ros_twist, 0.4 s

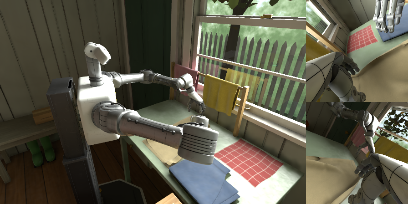R 545 -144 944, 14 28 -95, 48 82 31, 60, tips 12 13 134, 25 88 135, 7 88 135, -12 89 132. L 663 51 934, -5 8 -100, -58 81 9, 59, tips 12 -13 134, 25 -88 135, 7 -89 135, -11 -89 132. Base. Camera 58 -909 1598, 27 84 -46, 95 -31 -2

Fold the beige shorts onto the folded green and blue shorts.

right_twist: {linear: {x: 0.064, y: 0.073, z: -0.068}, angular: {x: -0.16, y: 0.31, z: -0.93}}
right_gripper: {position: 0.060}
right_thumb: {thumb_x: 0.000, thumb_y: 0.000, thumb_z: 0.000}
right_index: {index_x: 0.000, index_y: 0.000, index_z: 0.000}
right_middle: {middle_x: 0.000, middle_y: 0.000, middle_z: 0.000}
right_ring: {ring_x: 0.000, ring_y: 0.000, ring_z: 0.000}
left_twist: {linear: {x: 0.000, y: 0.001, z: 0.000}, angular: {x: 0.00, y: 0.00, z: 0.00}}
left_gripper: {position: 0.059}
left_thumb: {thumb_x: 0.000, thumb_y: 0.000, thumb_z: 0.000}
left_index: {index_x: 0.000, index_y: 0.000, index_z: 0.000}
left_middle: {middle_x: 0.000, middle_y: 0.000, middle_z: 0.000}
left_ring: {ring_x: 0.000, ring_y: 0.000, ring_z: 0.000}
cmd_vel: {linear: {x: 0.000, y: 0.000}, angular: {z: 0.000}}
